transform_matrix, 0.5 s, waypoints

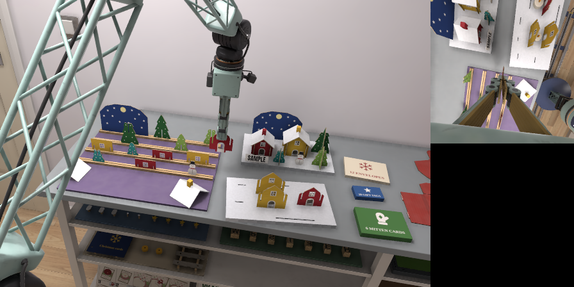R 781 -270 176, 0 2 -100, -100 -10 0, 1. Camera -255 -398 857, 81 12 -57, 18 -98 5
matrix: 0.095 -0.995 0.000 0.781 -0.995 -0.095 0.015 -0.270 -0.015 -0.001 -1.000 0.176; gripper: 0.001

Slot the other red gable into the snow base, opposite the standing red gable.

matrix: 0.118 -0.993 -0.003 0.751 -0.993 -0.118 -0.001 -0.464 0.000 0.003 -1.000 0.151; gripper: 0.000
